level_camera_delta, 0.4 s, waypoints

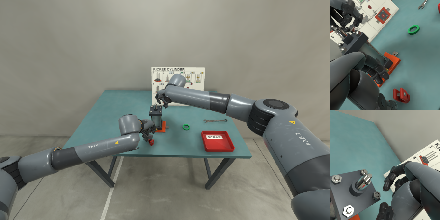R -15 470 569, 0 100 0, -53 0 85, 11, tips 17 27 108, 26 66 108, 6 44 75, -13 40 67. L -87 548 398, 0 100 0, -37 0 -93, 44, tips 16 -16 123, 26 -77 124, 6 -77 125, -15 -77 121. Base. Head 0 42. Camera 635, 0 67 74, 100 0 0

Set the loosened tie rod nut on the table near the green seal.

R501499500500500500501t500500500i500500501m500500500r500500500 L500500500500500500501t500500500i500500500m500500500r500501500 B500500500 E500500
